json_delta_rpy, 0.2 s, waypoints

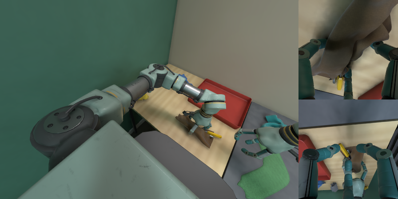R 458 -194 120, 1 20 -98, -78 61 12, 40, tips 0 -28 147, 24 14 147, -24 14 147. L 465 1 15, 0 0 -100, 56 83 0, 94, tips 0 56 147, 47 -27 147, -48 -27 147. Base. Camera 86 47 591, 49 41 -77, 64 -77 0

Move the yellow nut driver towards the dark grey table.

{"right": {"thumb": {"thumb_x": 0.0, "thumb_y": -0.1, "thumb_z": 0.0}, "index": {"index_x": 0.2, "index_y": 0.0, "index_z": -0.1}, "middle": {"middle_x": -0.4, "middle_y": 0.5, "middle_z": -0.1}}, "left": {"grip": 0.65, "thumb": {"thumb_x": 0.0, "thumb_y": -0.4, "thumb_z": 0.0}, "index": {"index_x": -0.4, "index_y": 0.1, "index_z": 0.0}, "middle": {"middle_x": 0.2, "middle_y": -0.2, "middle_z": -0.3}}, "base": {"forward": 0.1, "left": 0.1, "turn_left": 0.0}}
